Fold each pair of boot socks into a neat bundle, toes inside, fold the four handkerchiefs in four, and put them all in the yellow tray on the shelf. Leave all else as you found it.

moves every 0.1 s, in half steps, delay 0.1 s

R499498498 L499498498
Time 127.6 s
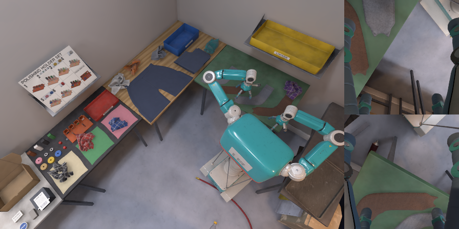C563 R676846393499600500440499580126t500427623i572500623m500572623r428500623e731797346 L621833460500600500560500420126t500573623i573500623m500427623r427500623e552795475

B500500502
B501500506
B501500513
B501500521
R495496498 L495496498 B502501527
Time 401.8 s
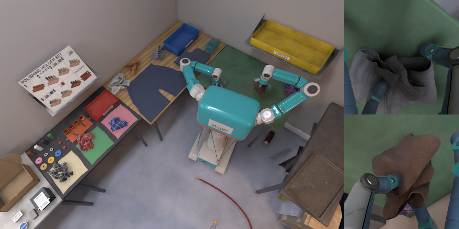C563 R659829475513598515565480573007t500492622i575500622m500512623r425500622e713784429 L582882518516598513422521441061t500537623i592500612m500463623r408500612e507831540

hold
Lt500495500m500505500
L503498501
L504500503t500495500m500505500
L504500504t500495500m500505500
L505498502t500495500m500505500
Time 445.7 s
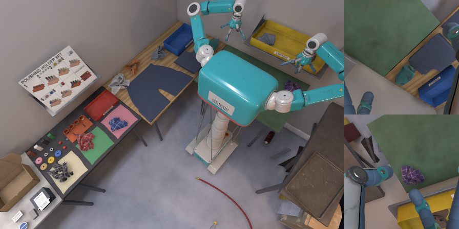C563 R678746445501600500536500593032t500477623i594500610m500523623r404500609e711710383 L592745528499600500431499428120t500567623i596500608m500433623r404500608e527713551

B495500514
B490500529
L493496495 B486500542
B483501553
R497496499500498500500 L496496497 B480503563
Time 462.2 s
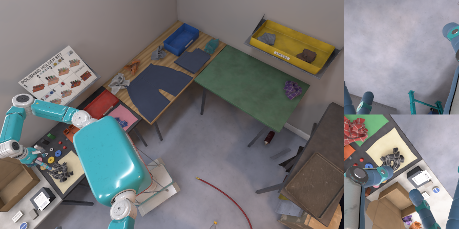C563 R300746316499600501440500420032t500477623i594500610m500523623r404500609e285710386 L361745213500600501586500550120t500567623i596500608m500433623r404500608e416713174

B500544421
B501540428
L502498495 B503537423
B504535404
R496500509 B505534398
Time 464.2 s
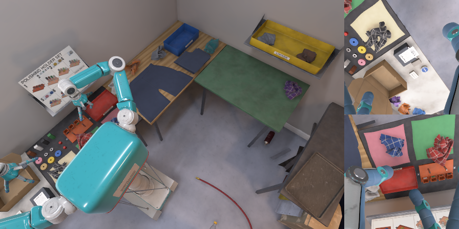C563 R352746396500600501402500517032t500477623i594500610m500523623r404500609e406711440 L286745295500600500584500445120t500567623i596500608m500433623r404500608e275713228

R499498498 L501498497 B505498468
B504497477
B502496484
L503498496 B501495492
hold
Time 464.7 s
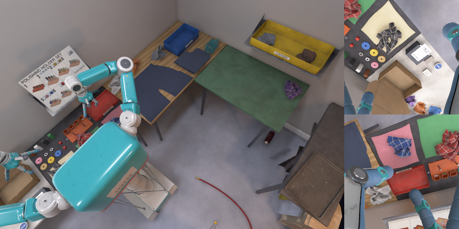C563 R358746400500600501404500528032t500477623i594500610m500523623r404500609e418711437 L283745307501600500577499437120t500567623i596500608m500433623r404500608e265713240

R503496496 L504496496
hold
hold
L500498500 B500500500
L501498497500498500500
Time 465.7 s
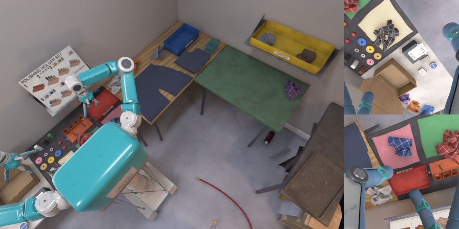C563 R359746400500600501404500528032t500477623i594500610m500523623r404500609e418711437 L282744305499600498583500444120t500567623i596500608m500433623r404500608e265712240

L489496474493468508500e512478480
L491494473493466508500e512482483
L489494474493466508500
L487494475493466508500
L487496475493466508500e508488489
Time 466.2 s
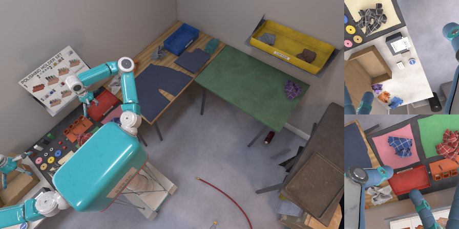C563 R359746400500600501404500528032t500477623i594500610m500523623r404500609e418711437 L279744299494599490596503471120t500567623i596500608m500433623r404500608e268708236

L490496476493466508500e512482487
L489494474493466508500e510486488
L489494474493466508500e506494490
L487496475491466509500e507490492
L487496475491466509500e511486490
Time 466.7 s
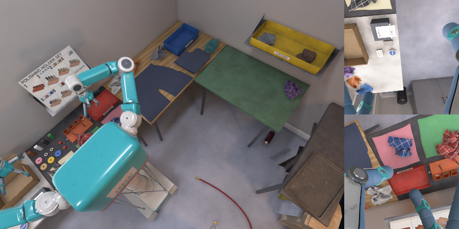C563 R359746400500600501404500528032t500477623i594500610m500523623r404500609e418710437 L275743292491598481600509502120t500567623i596500608m500433623r404500608e270705232

L489494474493466508500e508492489
L489494474492466506500e506494490
L489496474492466506500e507492492
L487496475493466508500e509490491
L488496477493468508500e507492492
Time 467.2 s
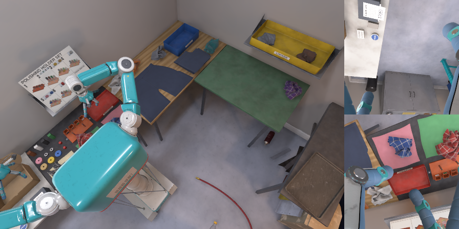C563 R359746400500600501404500528032t500477623i594500610m500523623r404500609e418711437 L271743285493595471593517532120t500567623i596500608m500433623r404500608e272703230

L490496476493468508500e507494492
L492496479495472507500e507494492
L494496483496478504500e506492495
L496496488497486504500e505492497
L498496492497492504500e504494498
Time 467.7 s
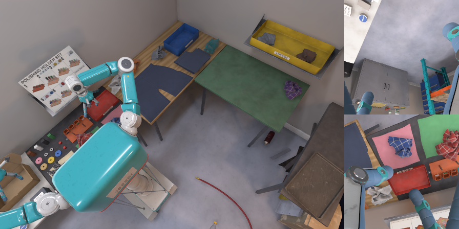C563 R359746400500600501404500528032t500477623i594500610m500523623r404500609e418711437 L269742280496593464580525555120t500567623i596500608m500433623r404500608e274701228

hold
hold
L502498499500500500500
hold
Rt500496500m500504500
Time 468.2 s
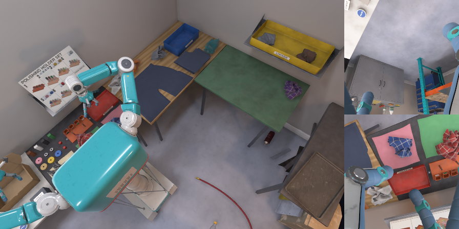C563 R359746400500600501404500528032t500477623i594500610m500523623r404500609e418710437 L268742279496593463577527558120t500567623i596500608m500433623r404500608e274700227

R501498497t500488500m500512500 L500500500500502500500
R500500496t500480500m500520500 L501502502501506497500
R497502495500498500500t500476500m500525500 L502504504503514496500
R495504494500496500500 L503506505503520496500
R494506492500494500500 L504508507502526495500
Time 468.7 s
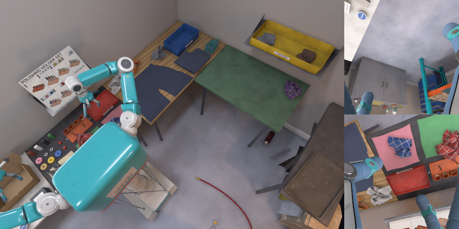C563 R359747399500600501404500528069t500458624i594500610m500541624r404500609e417711437 L268743280495593464581525554120t500567623i596500608m500433623r404500608e274700228

R493508490500494500500 L504510512504530494500
R492510488500494500500 L502512513505532493500
R491510487500494500500 L504512512505534493500
R491510487500492500500 L503512510504534494500
R491510487500492500500 L503514510504534494500
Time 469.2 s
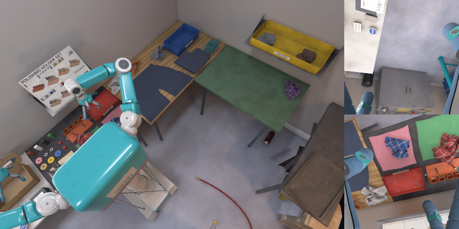C563 R356750397500600501403500522089t500449623i594500610m500551623r404500609e414712437 L269746283491595469594519530120t500567623i596500608m500433623r404500608e273701228

R492510488500494500500 L504514512504536491500
R492510488500494500500 L502512513504536491500
R492512488500494500500 L502512513505534493500
R492510488500494500500 L504512512504534494500e501500497
R492510488498494501500 L504512512504534494500
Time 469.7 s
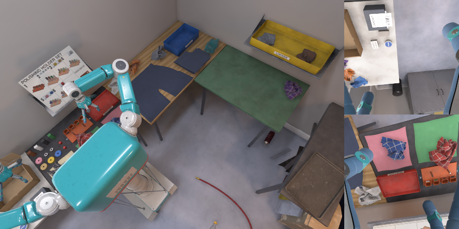C563 R354753394501600501401500517089t500449623i594500610m500551623r404500609e409714437 L269750286489596475599512502120t500567623i596500608m500433623r404500608e273703228

R489510488498492501500 L504512512505534493500
R489510488500492500500 L504514512504534491500
R491510487501494502500 L501514511503534492500
R492510488501494502500 L502514513504534494500
R493510490500494500500 L504512512505536493500
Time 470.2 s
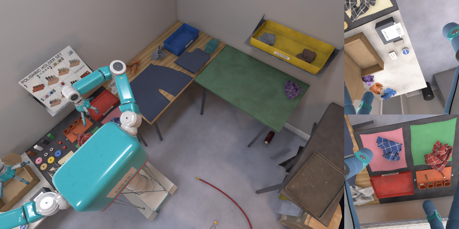C563 R350756391500600500400500510089t500449623i594500610m500551623r404500609e405716436 L269755290489598483594505467120t500567623i596500608m500433623r404500608e272705227

R492510488500494500500 L504512512505536493500
R491510487500494500500 L501512511505534493500
R491510487500494500500 L501512511503534492500
R492510488500492500500 L502512513503534492500
R492510488500492500500 L504514512505534493500e500502500
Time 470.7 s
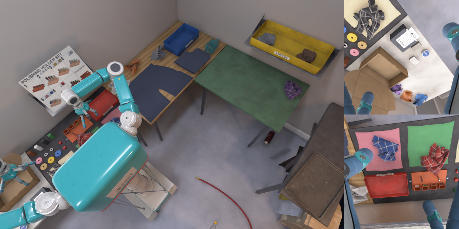C563 R348760388500600500400500504089t500449623i594500610m500551623r404500609e401718435 L269759293491599490579501439120t500567623i596500608m500433623r404500608e271707227

R492510488500494500500 L504514512505534493500
R491508487500494500500 L503512510504534494500
R490508489500494500500 L502512513504534494500
R490510489500494500500 L502512513505534493500
R492510488500494500500 L503512510504532491500
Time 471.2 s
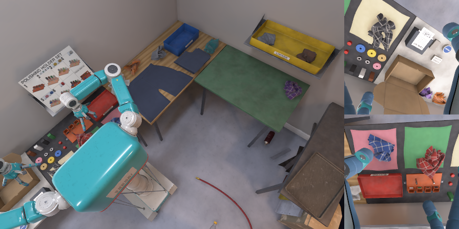C563 R345763385500600500400500498089t500449623i594500610m500551623r404500609e397719434 L270763297495600496555500417120t500567623i596500608m500433623r404500608e271708227

R495508489500494500500 L502510508504528494500
R496506491 L502508508503522496500
R497502495500498500500 L503504505501514497500
R498500496 L501500502501510497500
L502500499
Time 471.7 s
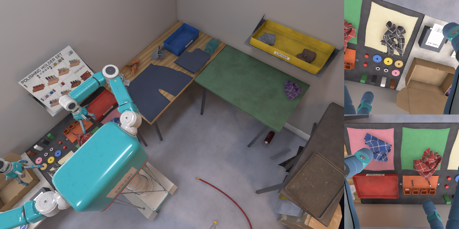C563 R343766383501600500400501494089t500449623i594500610m500551623r404500609e394721433 L270766300500600500535500406120t500567623i596500608m500433623r404500608e270710228

L502498499
hold
hold
hold
hold
R502498499
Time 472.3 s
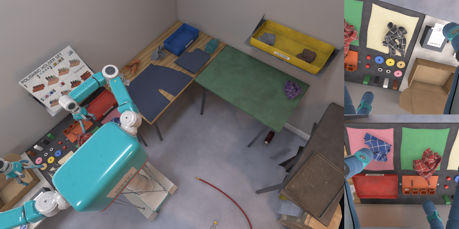C563 R343766383501600500400501493089t500449623i594500610m500551623r404500609e393721433 L270766300501600500532500405120t500567623i596500608m500433623r404500608e269710228

hold
hold
R502500499 L502500499
R502506499e501510502 L502506499e498512501
R502514499e501524502 L502514499e496530500
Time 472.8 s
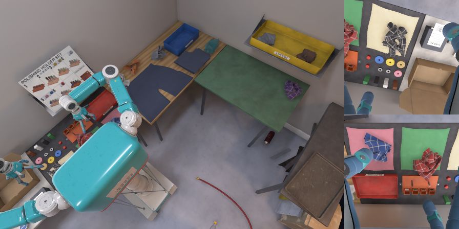C563 R343766383501600500400501493089t500449623i594500610m500551623r404500609e394721433 L270766300500600500532500405120t500567623i596500608m500433623r404500608e269710228

R500524500e498534501 L502524499e496544500
R500532500e498542501 L502532499e496550500
R502538499500498500500e498548501 L501538497e496556500
R501544497e498554501 L502546499e495562498
R501552497e498558501 L502552499e494566501
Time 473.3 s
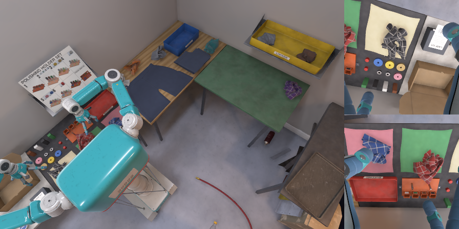C563 R343775383501600500400501493089t500449623i594500610m500551623r404500609e393731433 L270775300500600500532500405120t500567623i596500608m500433623r404500608e268722228

R502552499e499558503 L502552499e496564500
R502544499e501552502 L502544499e497556499
R502542499e500550500 L502542499e497554499
R502542499e500550500 L502542499e497556499
R502546499e499552503 L501546497e496558500
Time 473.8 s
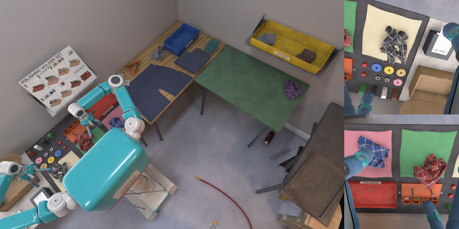C563 R343789383500600500400500493089t500449623i594500610m500551623r404500609e393745434 L270789300500600500532500405120t500567623i596500608m500433623r404500608e267738228

R502540499e500544500 L502540499e497548499
R502538499e500542500 L502538499e498546501
R502538499e500544500 L502536499e498550501
R501538497e498548501 L502540499e498552501
R499540498e498550501 L502542499e496554502
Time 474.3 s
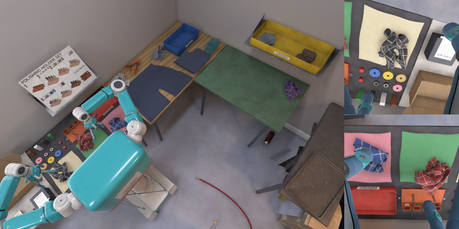C563 R343801383500600500400501493089t500449623i594500610m500551623r404500609e393758434 L270801300500600500532500405120t500567623i596500608m500433623r404500608e266752229

R500544500e499550503 L502544499e496554502
R502540499e501546502 L502540499e498550501
R502538499e499546503 L502538499e498550501
R502542499e499548503 L501544497e498554501
R502544499e499550503 L502544499e496554502
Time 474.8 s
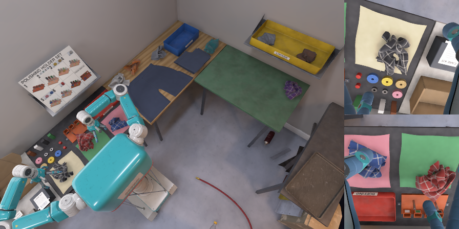C563 R343812383500600500400501493089t500449623i594500610m500551623r404500609e392771434 L270813300500600500532500405120t500567623i596500608m500433623r404500608e266766229

R502542499e498548501 L502540499e496552502
R501540497e498546501 L502540499e496552502
R501542497e496548502 L502542499e496554502
R502542499e497550504 L502542499e496556502
R502542499e497550504 L502542499e496556502
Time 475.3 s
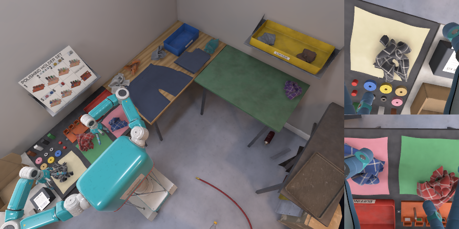C563 R342825383501600500400501493089t500449623i594500610m500551623r404500609e391783434 L270825300500600500532500405120t500567623i596500608m500433623r404500608e265780229

R502542499e497550504 L502542499e496556502
R502536499e496546502 L502536499e495556503
R502528499e496540502 L502528499e495550503
R501520497e496532502 L502520499e497540504
R501512497e498520501 L502512499e496530502
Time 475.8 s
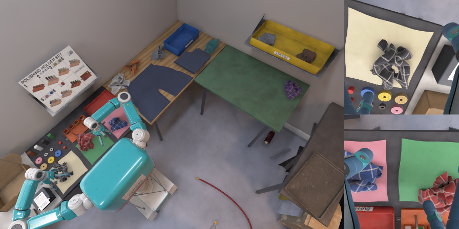C563 R343834383501600500400501493089t500449623i594500610m500551623r404500609e390796435 L270834300500600500532500405120t500567623i596500608m500433623r404500608e263795230

Re500508500 Le497516504
hold
hold
hold
R496500500501500502500t500506500i502500498m500495500 L498500501t500495500m500506500
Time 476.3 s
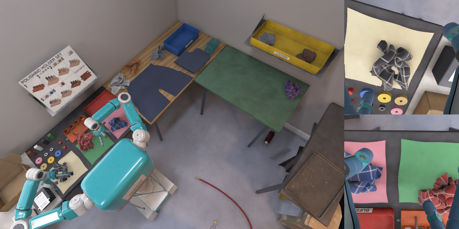C563 R343836383500600500400500493089t500449623i594500610m500551623r404500609e390798435 L270836300500600500532500405120t500567623i596500608m500433623r404500608e263799230

R487498500t500513500m500488500e500488500 L497502504t500488500m500513500
R476498501499500503500e495476494 L493504508t500489500m500513500
R463500503499500503500t500509500m500488500 L488506513t500492500m500512500
R450504503500500504500t500502499m500496499 L483510520t500495500m500513500
R441508503499500507500t500512497i501500499m500483496r501500501 L482514522t500496500m500513500
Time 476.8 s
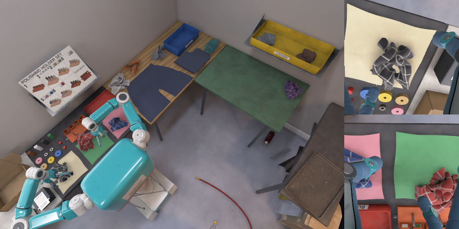C563 R336836384498600500400498493063t500462623i594500611m500538623r404500609e388795434 L268837302500600500532500405092t500554623i596500608m500448623r404500608e262799232

R439508504499500507500t500505500i502500498m500495500r500500499 L480516523t500495500m500512500
R439512504499500507500t500509498i501500499m500487497r501500501 L482518522t500493500m500512500
R441514503501500506500t500498501i503500497m500503501r499500499 L481520521t500491500m500505500
R443516502501500506500t500498501r497500497 L483520520t500491500m500505500
R444518504499500507500r498500498 L485522519t500489500m500504500
